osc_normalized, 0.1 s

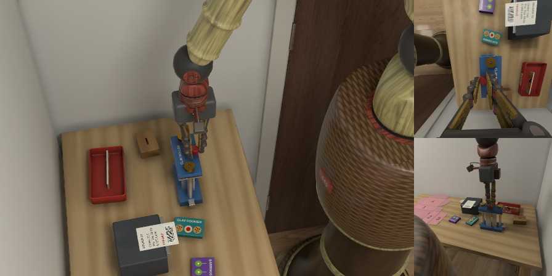R 470 -173 161, 0 0 -100, 99 -14 0, 17. Camera 749 713 1359, -21 -59 -78, -95 32 0

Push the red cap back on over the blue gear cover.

[-0.004, 0.003, -0.017, 0.000, 0.000, 0.000, 1.00]
